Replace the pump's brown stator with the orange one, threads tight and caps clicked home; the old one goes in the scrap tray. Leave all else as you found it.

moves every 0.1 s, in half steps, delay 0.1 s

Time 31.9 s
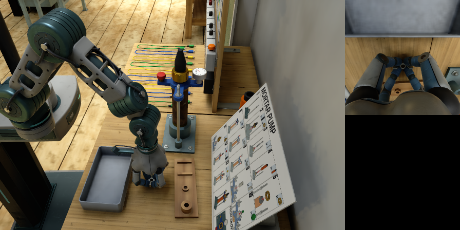C543 R479696384500600500576500565014t500485656i516500654m500518655r484500655e435575394

Rt500497500i503500500m500503500r497500500
Ri503500500m500503500r497500500
hold
Rt500496500i501500500m500501500r499500500
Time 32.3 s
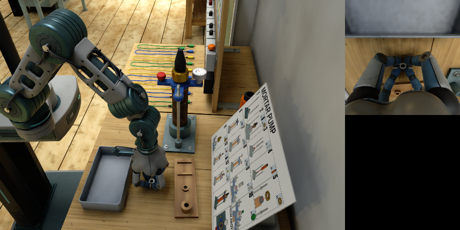C543 R479696384500600500576500565020t500482656i520500655m500521656r480500655e435575395

Rt500495500i501500501m500500501r498500501
Rt500495501i502500502m500501501r497500502
Ri503500502m500502501r497500502
Rt500498501i503500502m500502501
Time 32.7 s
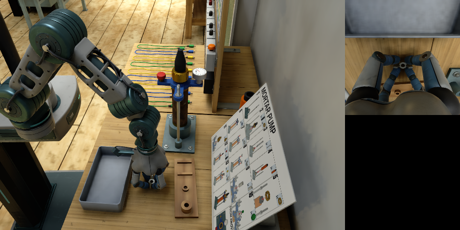C543 R479696384500600500576500565026t500477657i522500656m500523656r478500657e435575395

Rr498500501
hold
R500498500t500498500
R500482500
R500462500t500501500i499500500m500499500r501500500
R500432500t500505499i494500498m500495498r506500498
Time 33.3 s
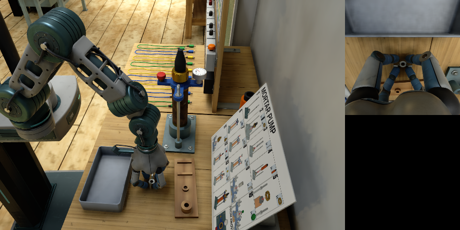C543 R479694384500600500576500565030t500475657i524500657m500524657r476500657e434574395

R500408500t500499500i499500500m500500501r501500500
R500392500t500499500i501500500r499500500
R502388502t500499501m500502501
R502388506
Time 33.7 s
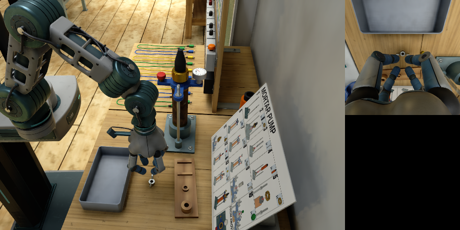C543 R479674384501600500576500565028t500476657i522500657m500523658r478500657e424567397

R503388512
R502390524
R504394536e467488516
R506400553e475492516
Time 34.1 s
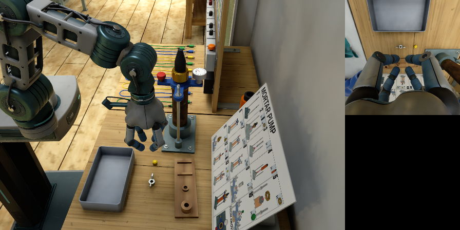C543 R480647389501600500576500565028t500477658i523500657m500523658r477500657e412561402

R508406565
R509418577
R508428587
R508438595
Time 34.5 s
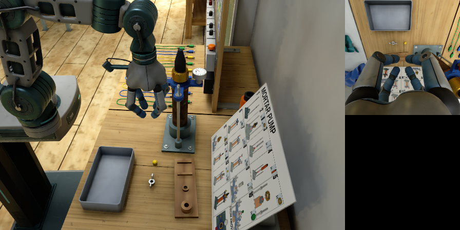C543 R481629405501600500576500565028t500477658i523500657m500523658r477500657e409559407

R509446601
R511450605
R511454605
R511456605
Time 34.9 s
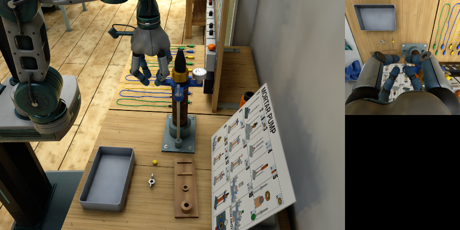C543 R483619424500600500576500565028t500477658i523500657m500523658r477500657e411559412

R515458605
R521464604
R529472600
R538488585
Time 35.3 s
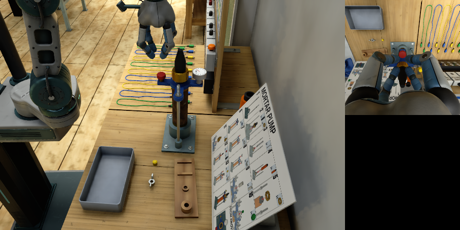C543 R487611446500600500576500565028t500477658i523500657m500523658r477500657e419559421

R548508567
R561534544
R568554529
R555566518
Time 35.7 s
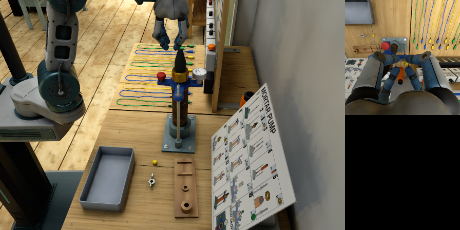C543 R500616459499600500576501565028t500477658i523500657m500523658r477500657e435563432

R534566508e528516502
R514552503
R504536498
R500518498
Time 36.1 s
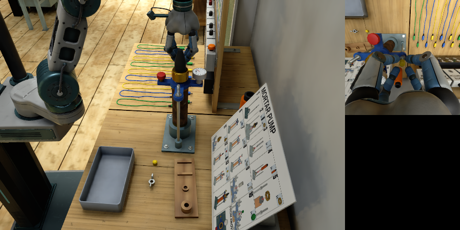C543 R504627461500600500576500565028t500477658i523500657m500523658r477500657e438565433

hold
hold
Rt500506500i496500500m500495500r504500500
hold
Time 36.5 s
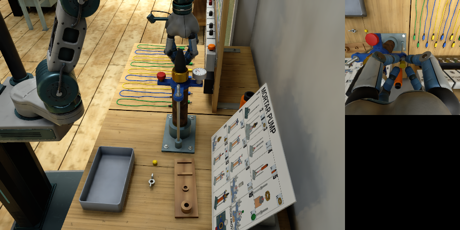C543 R504628461500600500576500565026t500478658i522500657m500523658r477500657e438565432

Rt500506500i496500501m500495500r504500501
Rt500506500i496500501m500495500r504500501
Rt500506500i495500500m500495500r505500500
Rt500501500i494500500m500495500r506500500
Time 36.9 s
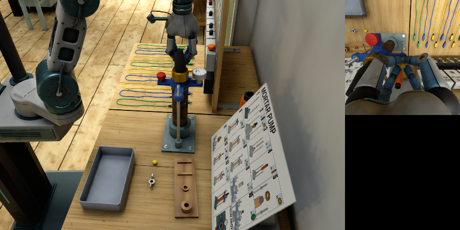C543 R504628460500600500576500565013t500485659i517500658m500517658r483500658e438565432

Rt500500499i494500500m500499500r506500500
Rt500508496i492500496m500491495r507500496
Rt500519490i478500486m500477486r522500486
Rt500527484i465500474m500464475r535500474
Rt500528481i462500470m500461470r538500470
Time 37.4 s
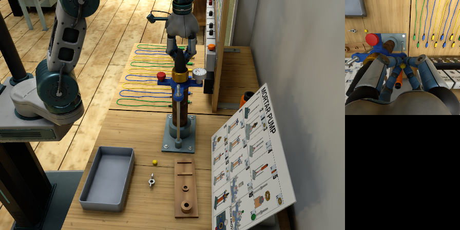C543 R504628460500600500576500565010t500486658i514500658m500515658r485500658e438565432

Rt500527482i463500471r537500471
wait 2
R502490502
R502480502
R500470500
R496468500
